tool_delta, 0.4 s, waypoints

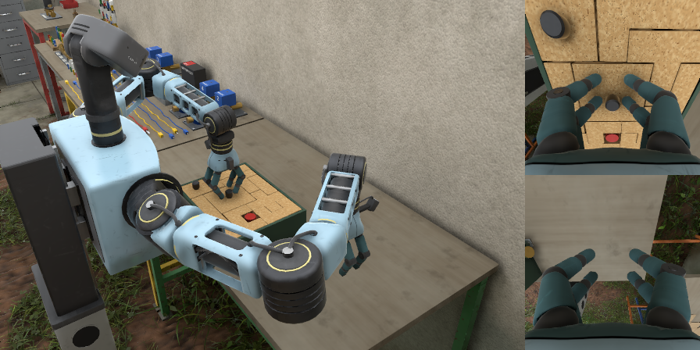R 145 702 774, 0 100 0, 54 0 -84, 44, tips 19 -31 131, 19 30 131, -19 30 131, -19 -31 131. L -132 758 1143, -1 100 4, 84 -1 55, 29, tips 19 23 131, 19 -22 131, -19 -23 132, -19 22 132. Base. Camera 1660, -2 53 85, 100 3 0

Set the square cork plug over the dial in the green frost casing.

R500500500500500500501i500500500m500499500r500500500 L502500467500500500499t500499500i500500500m500500500r500501500 B500500500
